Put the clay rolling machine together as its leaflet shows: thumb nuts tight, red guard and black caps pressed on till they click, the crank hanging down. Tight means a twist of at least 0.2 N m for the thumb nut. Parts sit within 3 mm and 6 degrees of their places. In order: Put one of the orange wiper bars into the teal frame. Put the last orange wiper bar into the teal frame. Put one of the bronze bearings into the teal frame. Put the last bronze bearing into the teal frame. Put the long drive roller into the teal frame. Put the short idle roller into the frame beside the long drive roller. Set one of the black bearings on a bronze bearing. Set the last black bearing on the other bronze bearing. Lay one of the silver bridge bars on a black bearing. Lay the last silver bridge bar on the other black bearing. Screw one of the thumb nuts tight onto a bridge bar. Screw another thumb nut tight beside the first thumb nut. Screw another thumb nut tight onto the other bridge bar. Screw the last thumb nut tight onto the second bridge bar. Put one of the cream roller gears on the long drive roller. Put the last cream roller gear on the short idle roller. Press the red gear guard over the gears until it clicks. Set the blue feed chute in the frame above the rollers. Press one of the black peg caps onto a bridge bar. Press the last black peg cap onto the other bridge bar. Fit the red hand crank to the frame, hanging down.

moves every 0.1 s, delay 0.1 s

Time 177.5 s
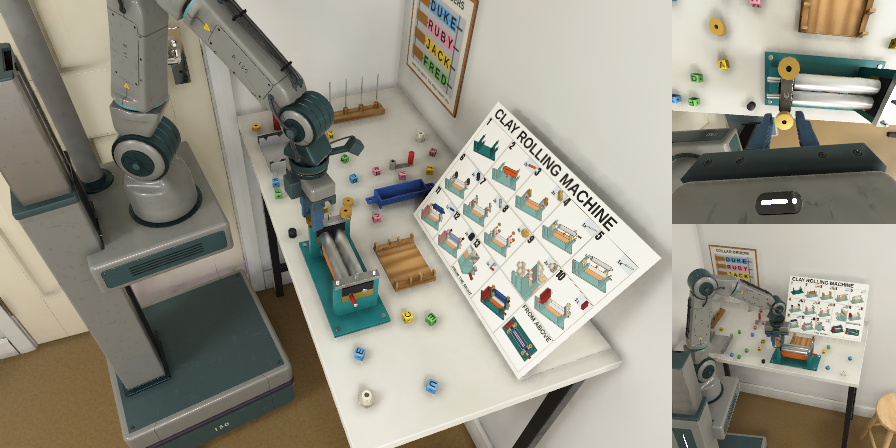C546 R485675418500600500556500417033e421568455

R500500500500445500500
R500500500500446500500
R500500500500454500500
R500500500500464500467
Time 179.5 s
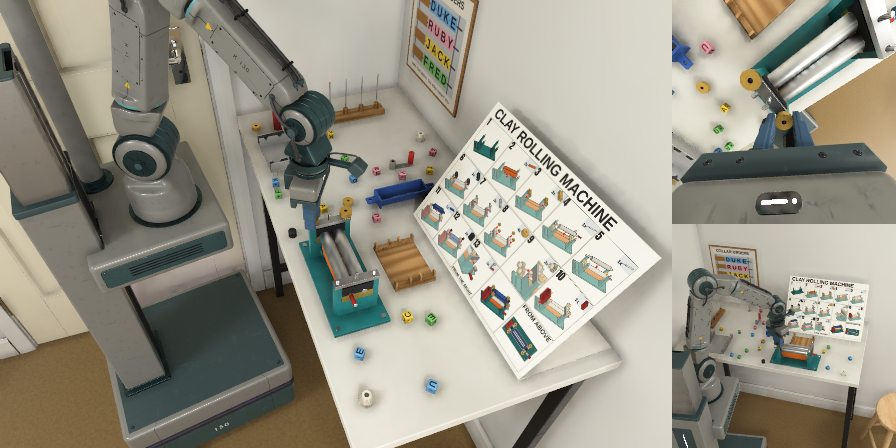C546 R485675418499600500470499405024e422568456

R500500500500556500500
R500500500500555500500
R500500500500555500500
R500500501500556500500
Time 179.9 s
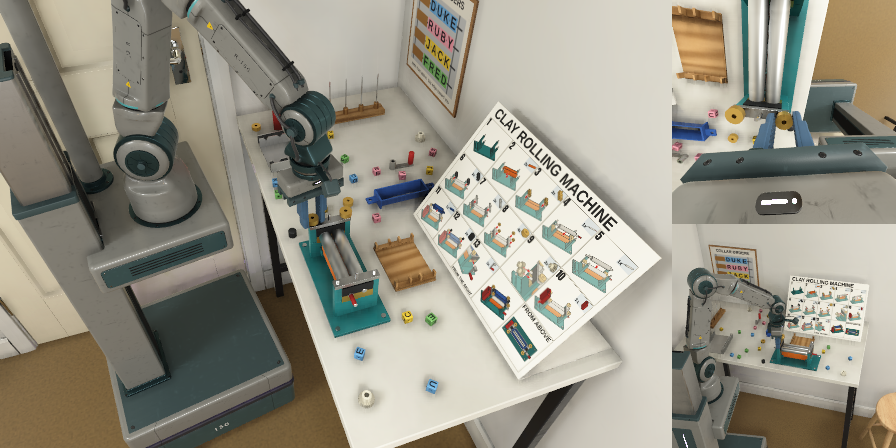C546 R485675418499600500409499458024e423568457

R500500501500556500500
R500500501500555500500
R500500501500555500500
R500500501500556500500e505501508
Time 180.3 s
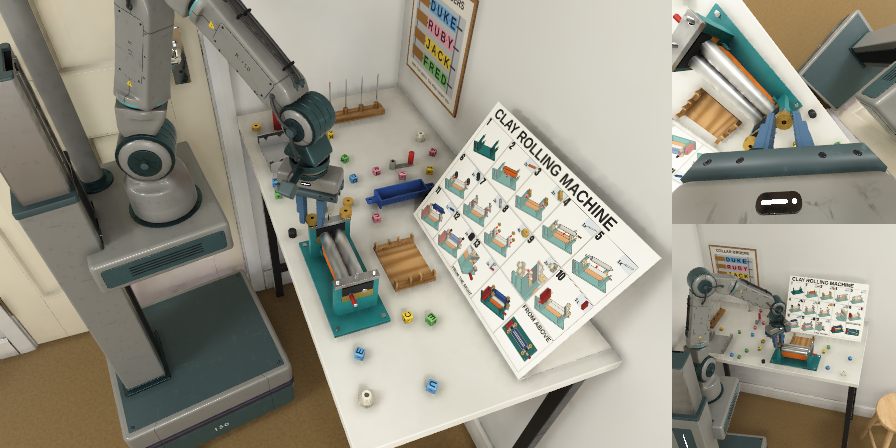C546 R485675418499600500407499538024e424569459

R500500501500556500500
R500500501500554500500
R500500501500546500500
R500500501500533500515
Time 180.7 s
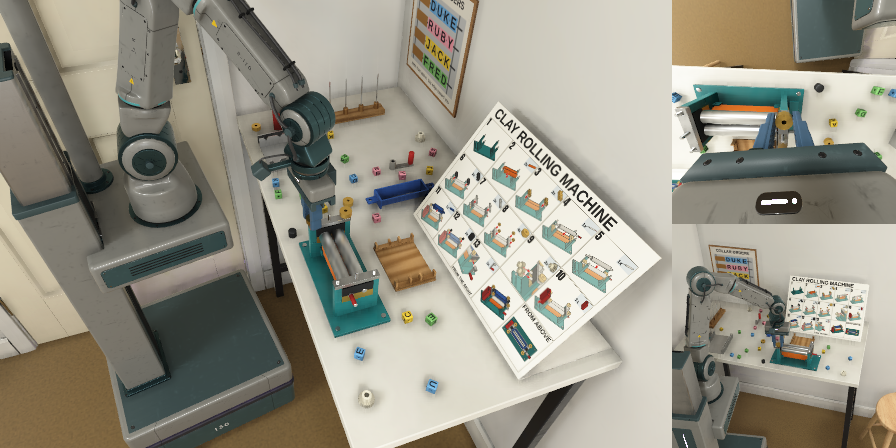C546 R485675418499600500463499593024e426569462

R500500500500504500509
R500500500500475500500
R500500499500457500500
R500500500500448500500
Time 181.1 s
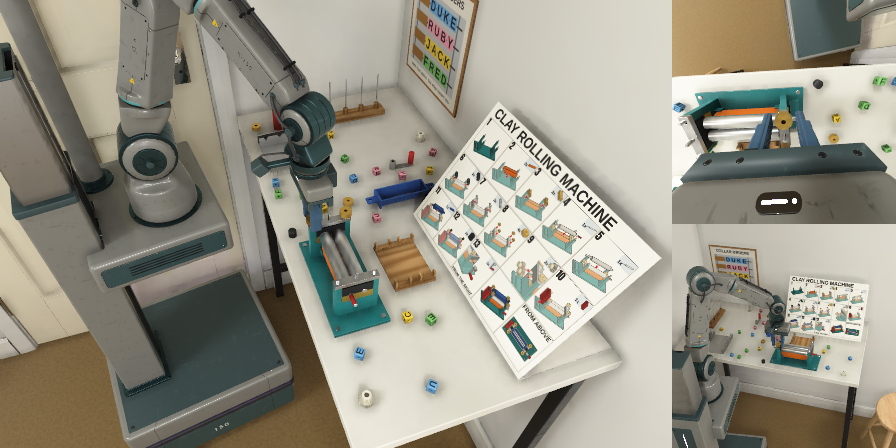C546 R485675418499600500457499590033e426569462

R500500500500445500500
R500500500500445500500
R500500500500445500500
R500500500500444500500
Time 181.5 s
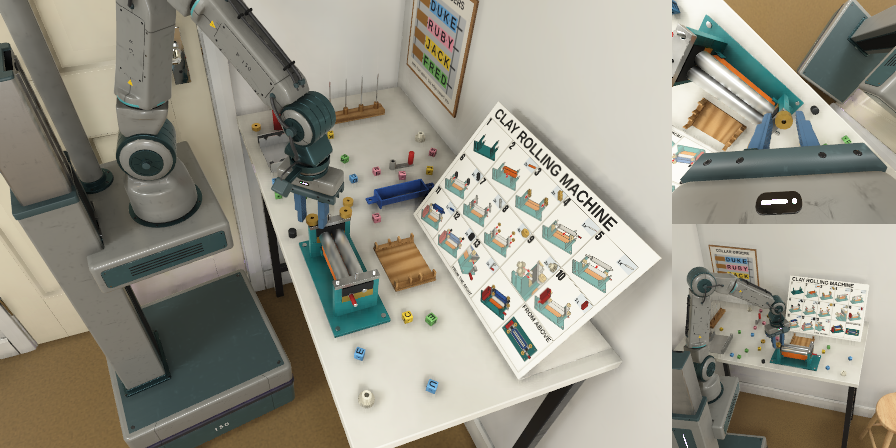C546 R485675419499600500405499531033e424569460

R500500500500444500500
R500500499500445500500
R500500500500445500500
R500500500500444500500
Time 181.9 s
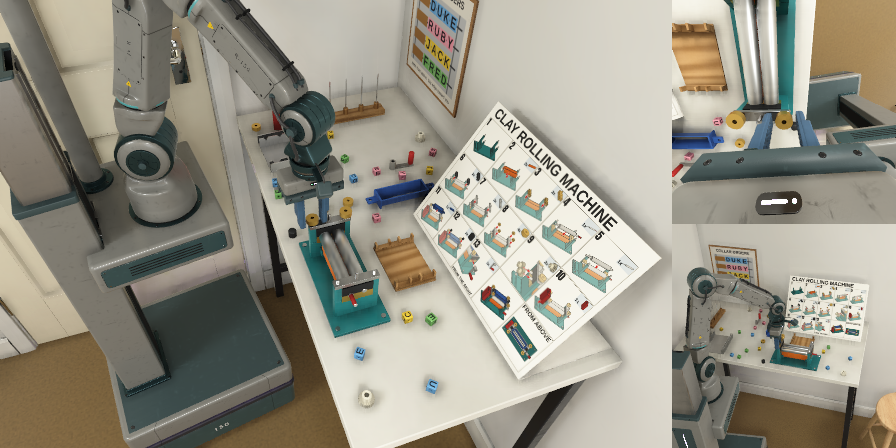C546 R485675418499600500413499451033e423568458

R500500500500444500500
R500500500500445500500
R500500500500445500500
R500499500500445500500
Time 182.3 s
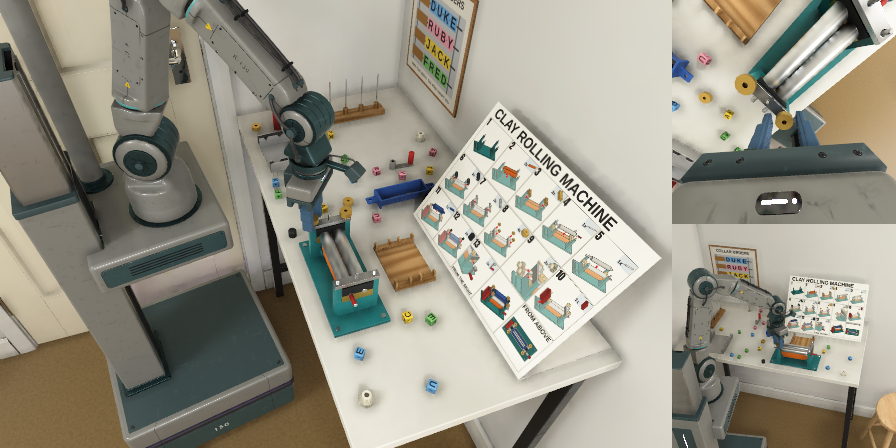C546 R485675419499600500477500403033e422568456

R500499500500445500500
R500500500500444500500
R500500500500444500500
R500500500500445500500
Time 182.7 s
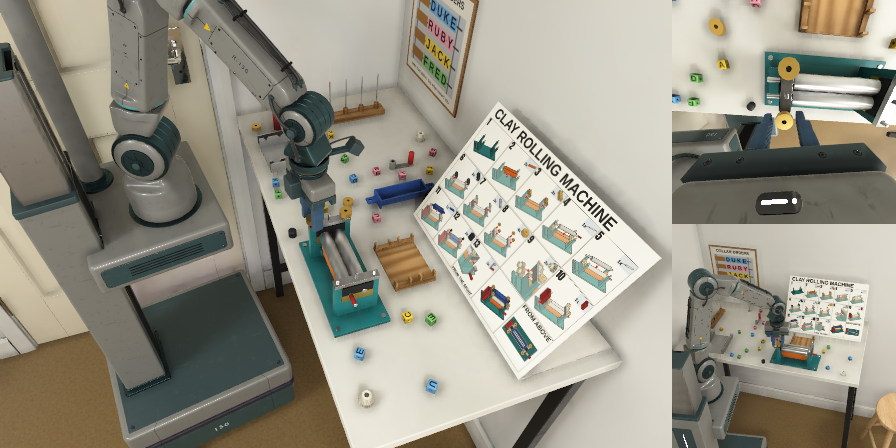C546 R485675418499600500556501417033e422568455

R500500500500445500500
R500500500500446500500
R500500500500453499500
R500500500500464499500
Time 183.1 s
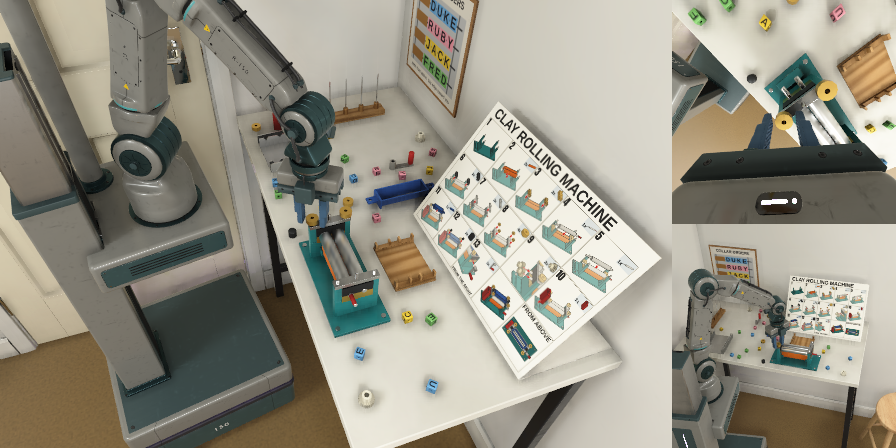C546 R485675418499600501599501483033e421568454

R500500500500480500500
hold
hold
hold
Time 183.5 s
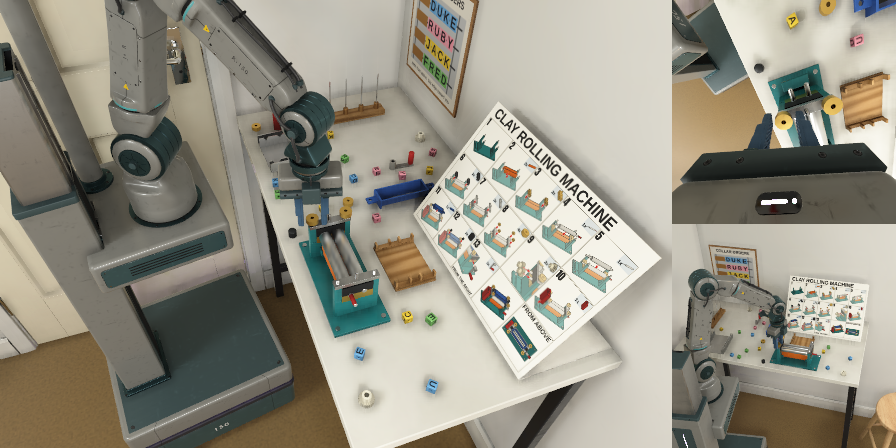C546 R485675418499600501600501508033e421568453

R500500500499500500467
R500500500499503500500
R500500500500516500500
R500500500500532500500
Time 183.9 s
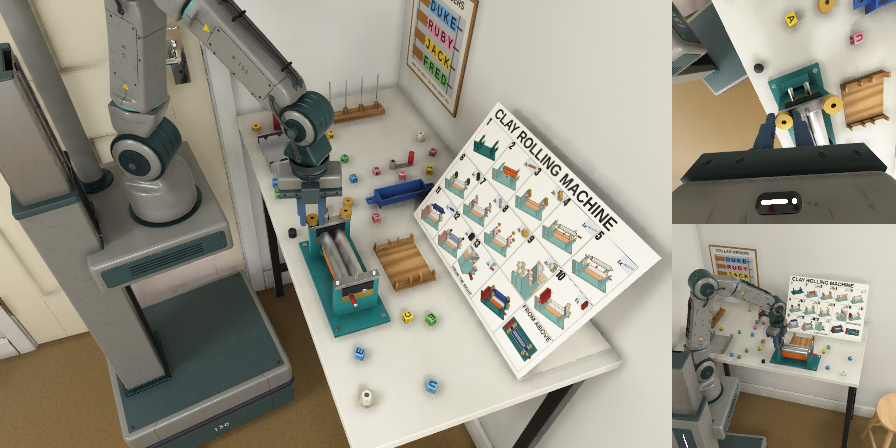C546 R485675418499600500600501504024e421568453

R500500500500545500500
R500500500500552500500
R500500500500554500500
R500500500500555500500
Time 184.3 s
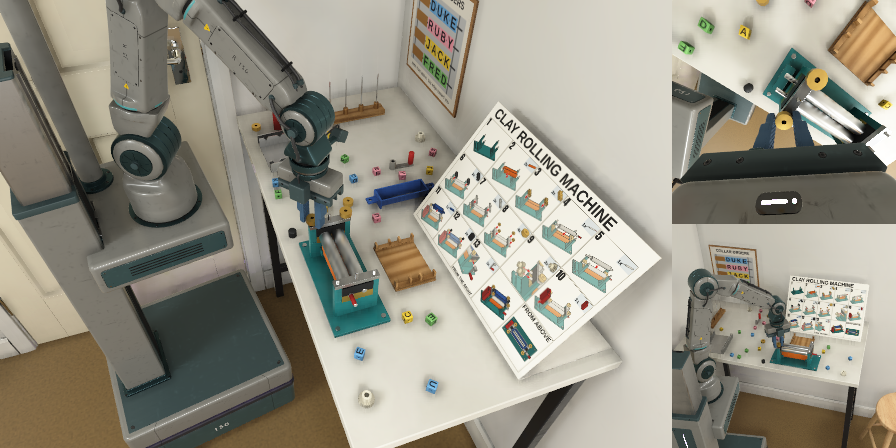C546 R485675418499600500580500440024e421568454

R500500500500556500500
R500500500500556500500
R500500500500555500500
R499500500500555500500
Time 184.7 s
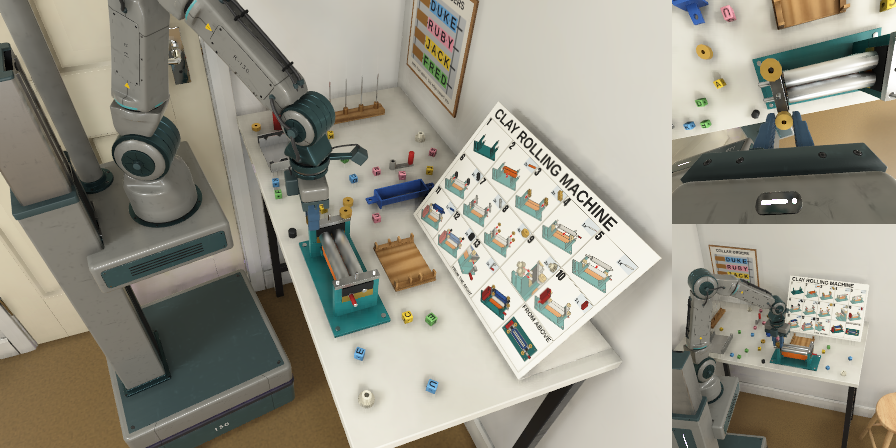C546 R485675418499600500510500401024e422568455

R499500500500556500500
R499500500500556500500
R499500501500555500500
R500500501500555500500
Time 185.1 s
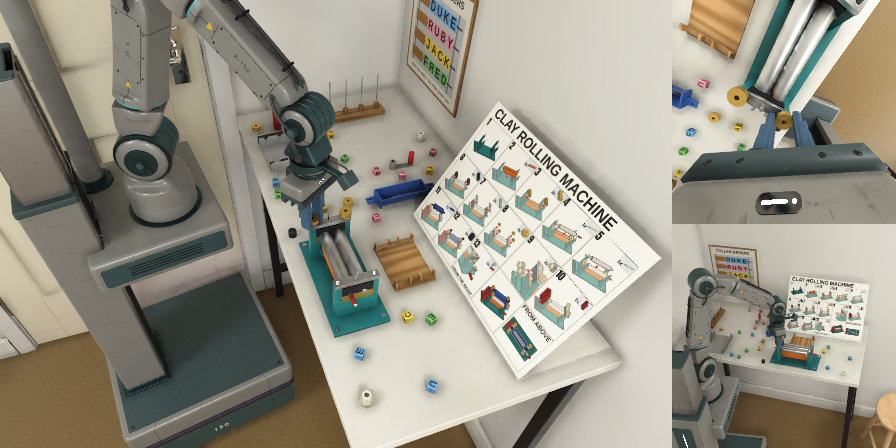C546 R485675418499600500434499425024e423568456

R499500501500556500500
R499500501500556500500
R499500501500555500500
R499500501501555500500
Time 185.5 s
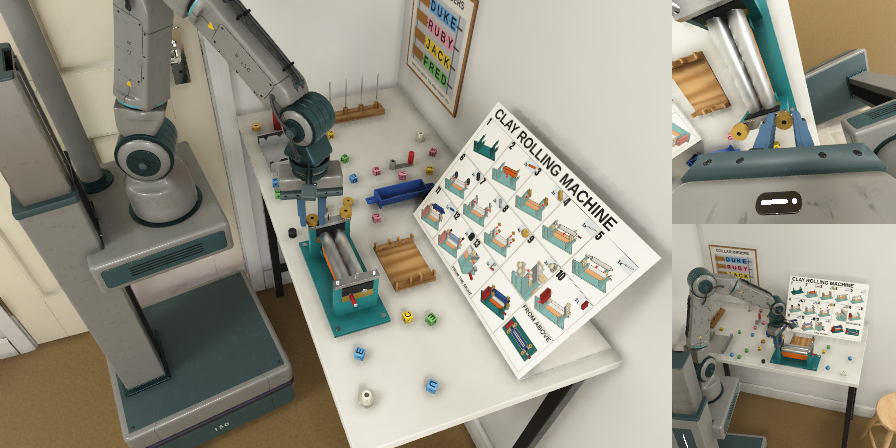C546 R485675418499600500400499498024e423568458

R499500501501556500500
R499500501500556500500
R500500501500555500500
R500500501500554500500e505502509
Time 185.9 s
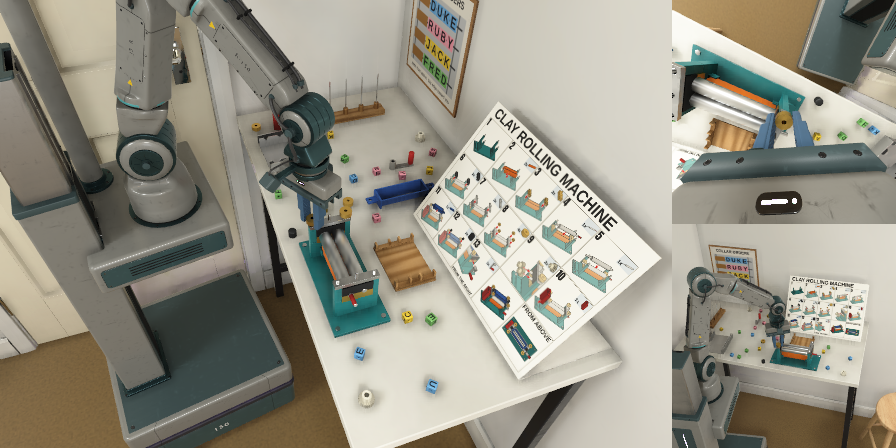C546 R485675418499600501431499572024e424569460

R500500501500546500500
R500500501500533500514
R499500501500504500509
R499500500500476500500
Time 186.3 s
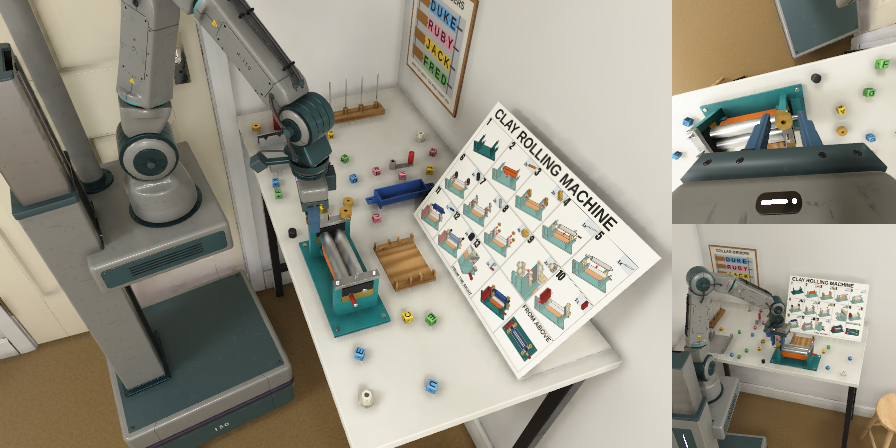C546 R485675419500600500481499598036e426569463

R500500499500457500500
R501500499500448500500
R500500500500445500500
R500499500500444500500
